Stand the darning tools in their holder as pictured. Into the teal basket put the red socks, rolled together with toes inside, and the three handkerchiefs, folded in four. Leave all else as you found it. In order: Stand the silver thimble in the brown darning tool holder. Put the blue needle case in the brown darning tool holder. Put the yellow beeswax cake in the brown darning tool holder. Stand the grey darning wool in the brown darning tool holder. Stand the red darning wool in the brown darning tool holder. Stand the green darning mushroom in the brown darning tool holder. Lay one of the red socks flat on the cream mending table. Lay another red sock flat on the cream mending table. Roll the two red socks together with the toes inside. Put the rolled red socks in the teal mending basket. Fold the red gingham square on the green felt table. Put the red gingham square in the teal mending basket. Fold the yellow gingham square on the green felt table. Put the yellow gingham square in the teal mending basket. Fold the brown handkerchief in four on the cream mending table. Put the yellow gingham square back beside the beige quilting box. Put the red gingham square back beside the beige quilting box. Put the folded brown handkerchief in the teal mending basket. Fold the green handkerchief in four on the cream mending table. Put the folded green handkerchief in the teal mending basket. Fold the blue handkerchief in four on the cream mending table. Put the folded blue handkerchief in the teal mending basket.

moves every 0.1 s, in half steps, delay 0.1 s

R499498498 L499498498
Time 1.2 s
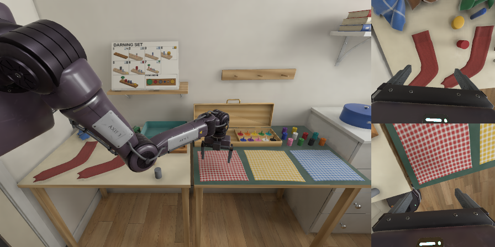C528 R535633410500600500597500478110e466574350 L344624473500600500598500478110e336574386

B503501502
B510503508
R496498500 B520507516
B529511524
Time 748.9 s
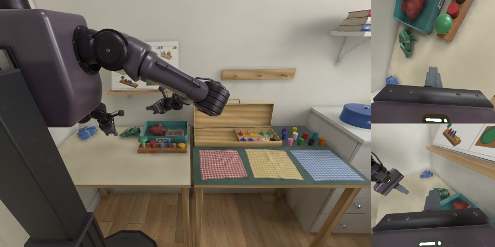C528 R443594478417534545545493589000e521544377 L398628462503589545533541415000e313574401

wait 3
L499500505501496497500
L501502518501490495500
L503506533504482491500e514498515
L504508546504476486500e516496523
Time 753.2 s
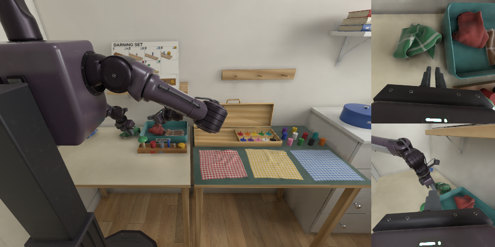C528 R443610478417534545545493589000e520559377 L404653503515591539598492481017e332585423

L501520521
L501522521
L501524518
L501524518
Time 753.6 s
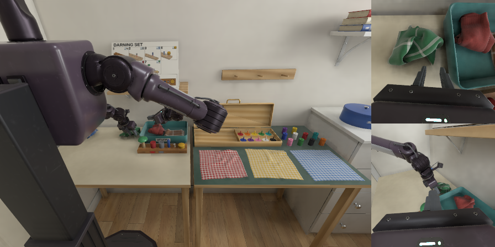C528 R443610478417534545545493589000e520559377 L405658508515591538598492481034e337583426

L502522515
L500522512
L499518510
L497514506
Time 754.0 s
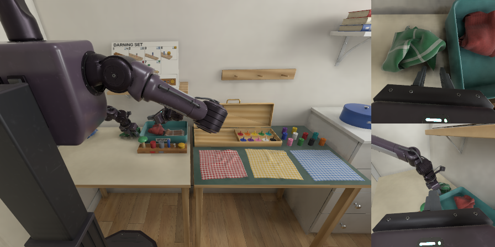C528 R443610478417534545545493589000e520559377 L406664512515591538598492481034e342581428

L498506501
hold
hold
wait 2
L496500498
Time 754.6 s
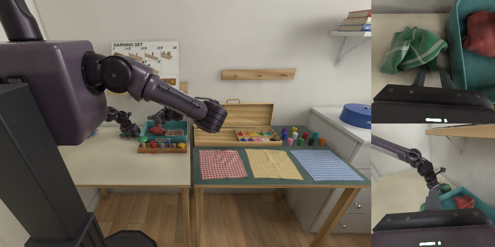C528 R443610478417534545545493589000e520559377 L406665513515591539598492481034e343580429

hold
hold
hold
L498498501500500500492
L499498505500500500477
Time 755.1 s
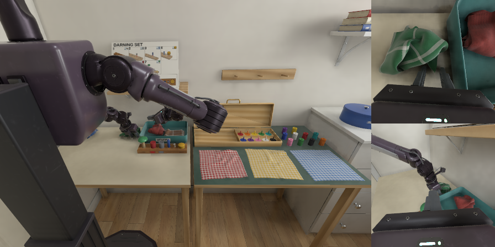C528 R443610478417534545545493589000e520559377 L405665513515591539598492481034e343580429

hold
hold
hold
hold
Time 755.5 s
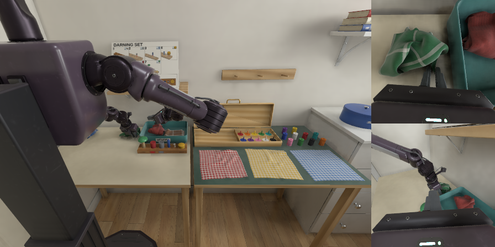C528 R443610478417534545545493589000e520559377 L405665514515591538598492481011e344580430

hold
L499498498500500500494
L499498498500500500494
L499498498501500497494
hold
L496498498500500500500
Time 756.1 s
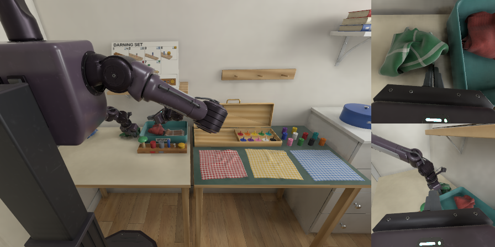C528 R443610478417534545545493589000e520559377 L406665514515591538598492481002e344580430

hold
hold
hold
hold
hold
hold
hold
hold
L498498497
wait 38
L498496497
L499490494
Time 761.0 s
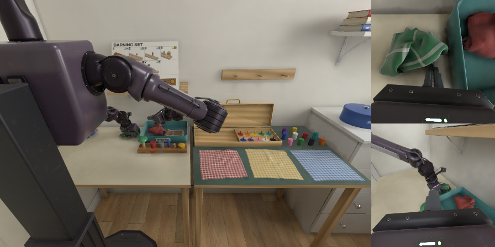C528 R443610478417534545545493589000e520559377 L405666514515591538598492481002e344580430

L498482492
L494474490
L493472488
L495480491
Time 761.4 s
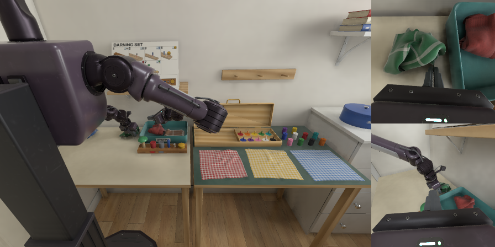C528 R444610478417534545545493589000e520559377 L405662513515591539598492481002e341581429

hold
hold
hold
hold
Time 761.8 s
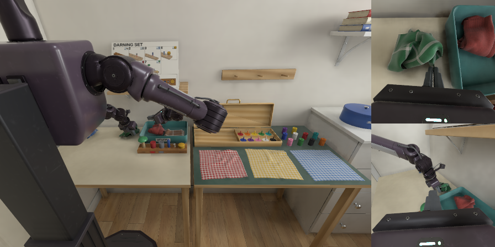C528 R443610478417534545545493589000e520559377 L405660512515591538598492481002e340581428

hold
L494486490
L490472483503502501500
L483464480504504502500
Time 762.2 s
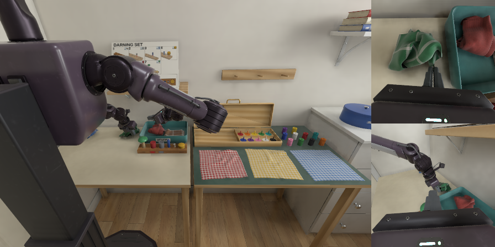C528 R444610478417534545545493589000e520559377 L404658511515591539598492481002e339582428

L480460474504504502500e467502492
L478456474504504502500
L474456471504504502500
L471454471504504502500
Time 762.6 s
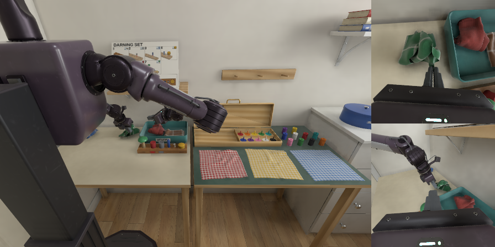C528 R443610478417534545545493589000e520559377 L400649506515590541597495477002e330583424

L468450470502506503500
L466448469503506505500
L465450467505506504500
L462450467505506504500
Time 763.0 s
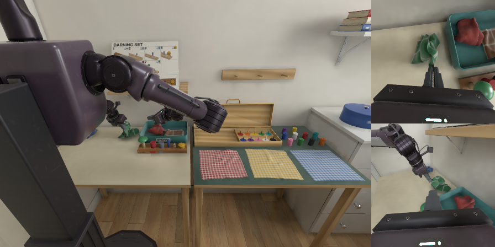C528 R443610478417534545545493589000e520559377 L394638499514589543596498473002e322585419

L460450468504504502500
L461452470504504502500e482504481
L463456469505506504500
L462458471505506504500
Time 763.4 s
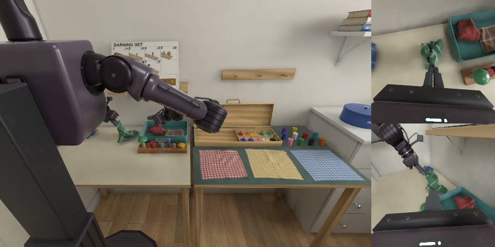C528 R443610478417534545545493589000e520559377 L385627492514588546595501469002e316586413

L463460473502504503500
L467462475502504503500
L470466476502504503500e493498500
L473472479501504502500e481488511
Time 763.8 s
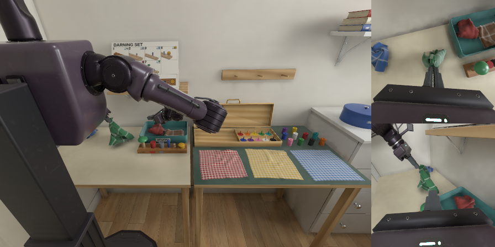C528 R443610478417534545545493589000e520559377 L378619487513587548594505466002e315588408

L477476485501502502500e456466528
L485488490e461466528
Le483484515
hold
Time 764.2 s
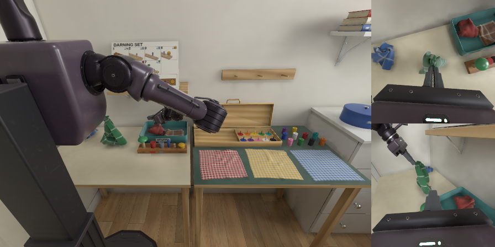C528 R443610478417534545545493589000e520559377 L374615484513586549593506465002e307582412

hold
hold
hold
hold
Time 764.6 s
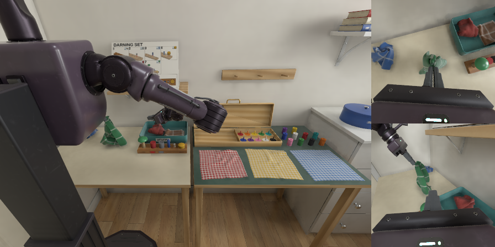C528 R443610478417534545545493589000e520559377 L374615484513587548593506465002e307582412

hold
hold
hold
hold
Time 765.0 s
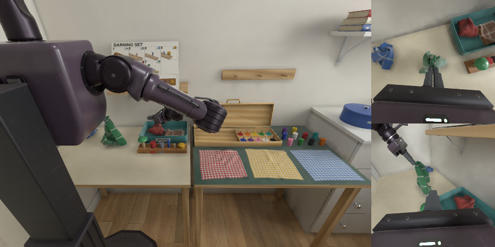C528 R443610478417534545545493589000e520559377 L374615484513587548593506465002e307582412

hold
hold
hold
hold
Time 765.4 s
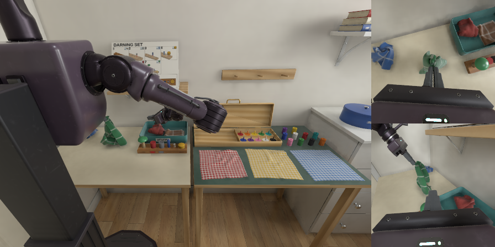C528 R443610478417534545545493589000e520559377 L374615484513587548593506465002e307582412

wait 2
B499499501
B495493509
B488481524
B481467539
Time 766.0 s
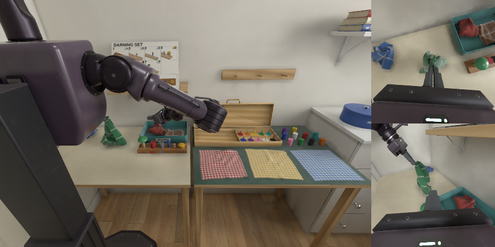C528 R443610478417534544544493589000e521559377 L374616484513587548594506466002e308582411

B476457550
B473453554
B473454553
L498500501500500500500 B477461546
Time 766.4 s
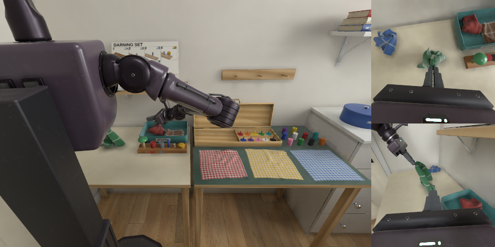C528 R444610473411534532531493595000e535559384 L374615468506586550598506479002e319582388

B484472534
L489502504 B492486518
hold
R492500498
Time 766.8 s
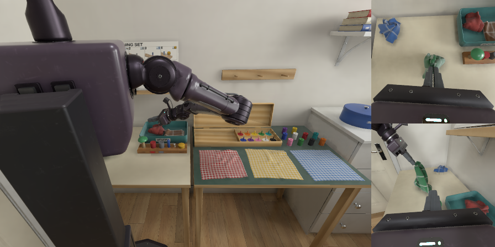C528 R445610470408534522521493598000e544560392 L377615458500587550599506489002e329582371

hold
hold
hold
hold
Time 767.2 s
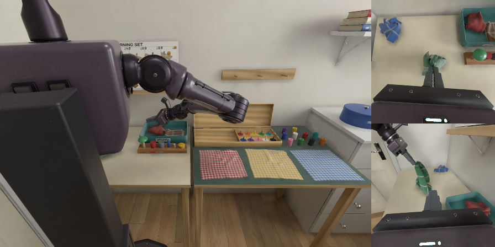C528 R443610470409534522521493598000e544559392 L375615459500587550599506489002e329582372

hold
hold
hold
hold
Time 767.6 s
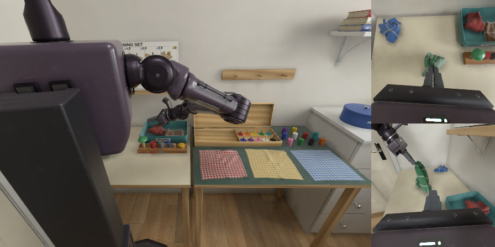C528 R444610470409534522521493598000e544559392 L376615458500587550599506489002e329582372

hold
hold
L501498497
hold
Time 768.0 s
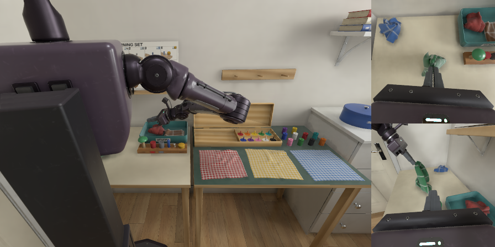C528 R444610470409534522521493598000e544559392 L376615458500587550599506489002e329582372

hold
hold
hold
hold
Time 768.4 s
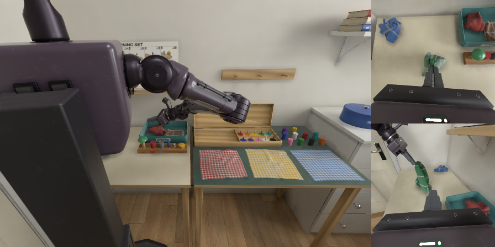C528 R444610470409534522521493598000e544559392 L376615458500587550599506489002e329582372

hold
hold
hold
hold
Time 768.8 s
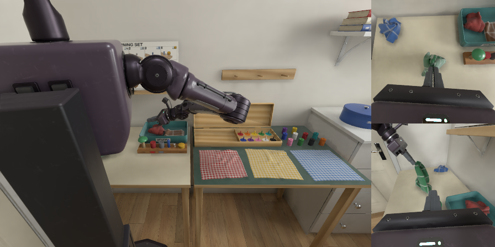C528 R444610470409534522521493598000e544559392 L376615458500587550599506489002e329582372

hold
hold
hold
hold
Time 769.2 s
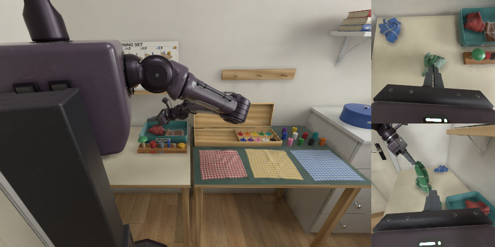C528 R444610470409534522521493598000e544559392 L376615458500587550599506489002e329582372

hold
hold
L497492499504506502500
L494486501506512506500e476482498
L492482502506516506500e463472501
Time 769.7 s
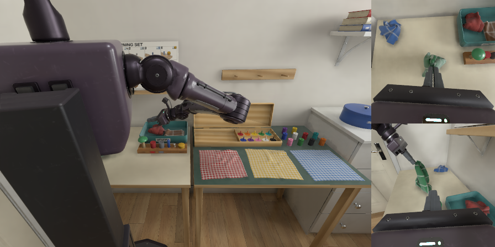C528 R444610470409534522521493598000e544559392 L376614459501586551599507486002e328582372

L490478503509518507500e466474494
L490476503510520508500
L490476503510522508500
L491474505510524508500
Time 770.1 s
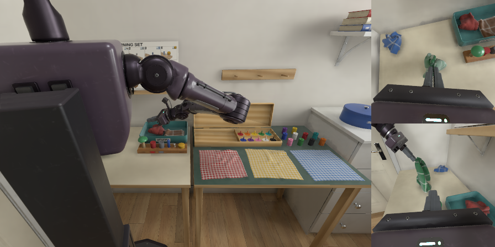C528 R444610470409534522521493598000e544559392 L374610460503583556595515473002e322576370

L491472505512524509500
L490470506512524509500
L489472504511526510500
L489470504513528511500e483484480
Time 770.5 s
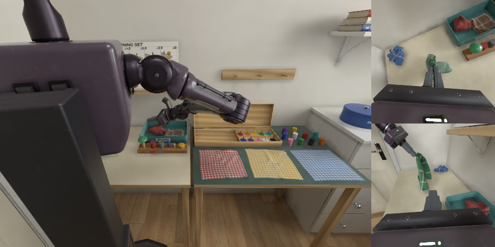C528 R444610470409534522521493598000e544559392 L372604462508578562587524458002e316572367

L490468506513528511500e483488480
L490468506513530511500
L490466506513530511500
L489468504513530511500
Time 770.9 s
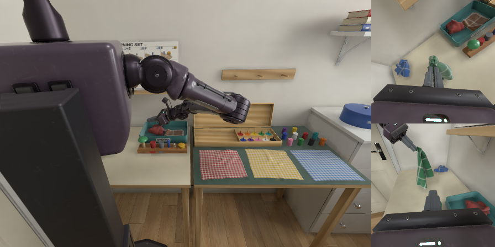C528 R444610470409534522521493598000e544559392 L370597463516573566573536442002e312568362

L487468505514528512500
L489468504514528512500
L491466505513530511500
L491468505512530512500
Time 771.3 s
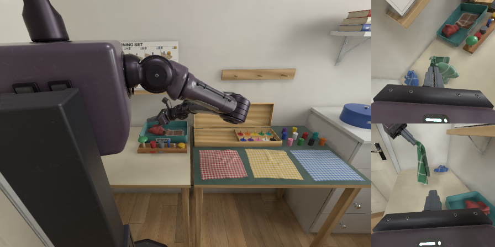C528 R444610470409534522521493598000e544559392 L368590465525568569555548432002e308563359

L489470504512528512500
L489470504513528511500
L490470503513526511500
L492470502512526509500
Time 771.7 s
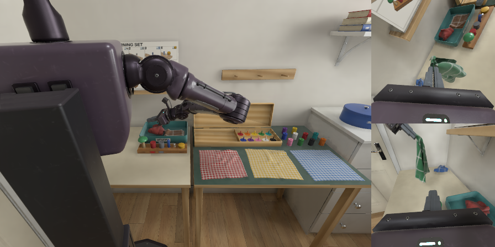C528 R444610470409534522521493598000e544559392 L365584467534564569535559427002e305559357

L492472502511524510500
L492476502510522508500
L492476502510522508500
L491478501510522508500
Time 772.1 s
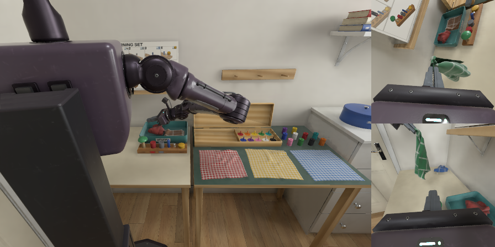C528 R444610470409534522521493598000e544559392 L364578468542562567518567427002e303555357

L493480500507518508500
L496480500507516508500
L496484500508514505500
L497492499504508502500
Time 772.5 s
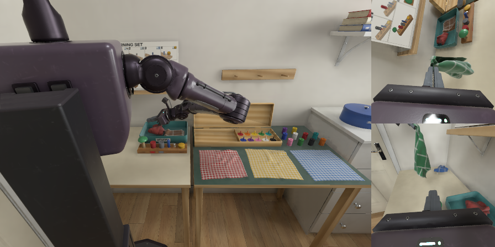C528 R444610470409534522521493598000e544559392 L362574468547561564503571430002e302553358

hold
L501498497
hold
hold
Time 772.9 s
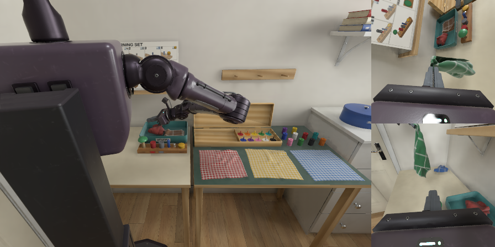C528 R444610470409534522521493598000e544559392 L362574469548560563501572431002e302553358

hold
hold
L503500498
hold
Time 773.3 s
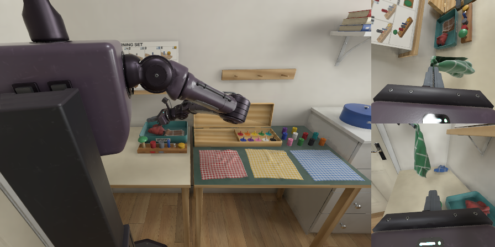C528 R444610470409534522521493598000e544559392 L362574469548560564502572431002e302553358

hold
hold
hold
R501490497e498494504 L498488497e502492503
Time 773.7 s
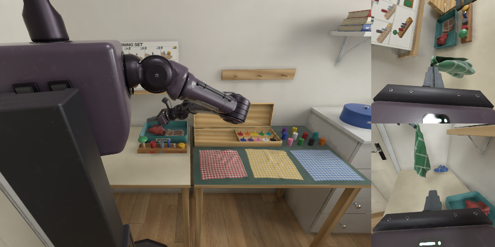C528 R444610470409534522521493598000e544559392 L362574469548560564502572431002e302553358

R501474497e498478504 L499474498e502478503
R501462497e497466502 L501464497e502466503
R501464497e497468502 L501466497e502468503
R501478497e498480504 L500476496e502480503
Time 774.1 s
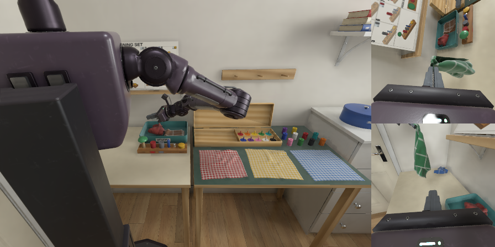C528 R444604470409534522521493598000e544554391 L362568469548560564502572431002e302548358

Le500494504
hold
hold
hold
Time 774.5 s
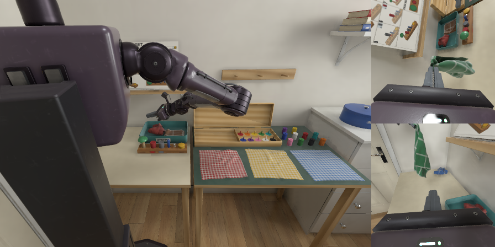C528 R444603470409534522521493598000e544552392 L362566469548560563502572430002e302546358

L501498497
hold
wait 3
R488496491500502500520 L501498497500498500500
R475494485500506500500 L501498497500496500500
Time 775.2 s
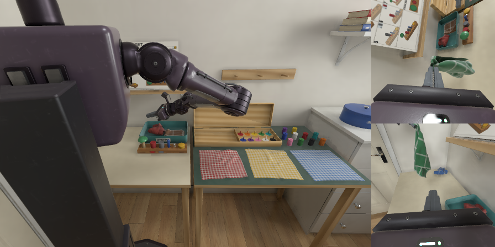C528 R444603470409534522521493597000e544552392 L362566469548560564502572430002e302546358

R467494483503508501500 L500498496500492500500
R461494481503510501500 L500498496500488500500
R456494480502510499500 L501498497501484502500
R451494480502512499500 L500498500501482502500
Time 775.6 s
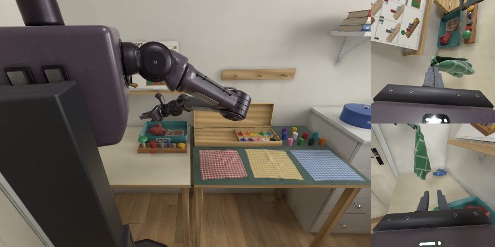C528 R436602466410534528527492596020e543555389 L362566469543561567507572431002e302546358

R448494479503512501500 L500498500502480499500
R447496480503512501500 L501498497502476499500
R445494481503514501500 L501500497500474500500
R442494481503514501500 L501500497500476500500
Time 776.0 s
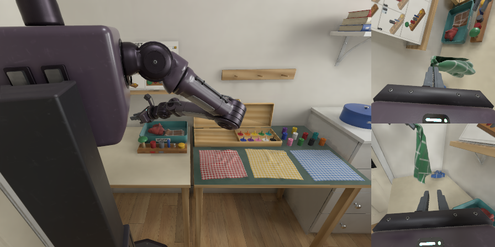C528 R424601463413533537536490593020e539561386 L362566469531560574518572433002e302547357

R441498483502514499500 L501498497500476500500
R439498487502514499500 L501498497500474500500
R440498489503512501500 L501498497500474500500
R443500494503512501500 L501498497500476500500
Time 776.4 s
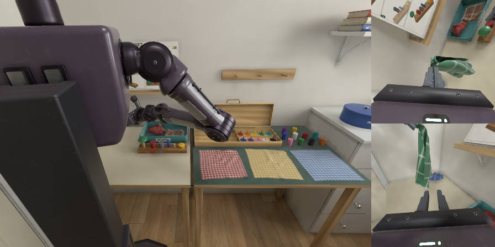C528 R411600460418533547546489588020e531571383 L362566469517560578531572438002e304549360

R446502499503512501500 L502498496500478500500
R450504502503512501500 L501498497501480502500
R455506506502510499500 L501500497500484500500
R459506510502510499500 L502500496500486500500
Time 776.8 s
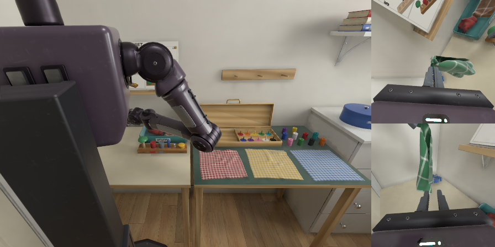C528 R399601460422531554553488584020e519581380 L362566469504560580540572444002e306552365

R466508513500508500500 L501498497500490500500
R476508514500508500500 L502498499500494500500
R488502507
hold
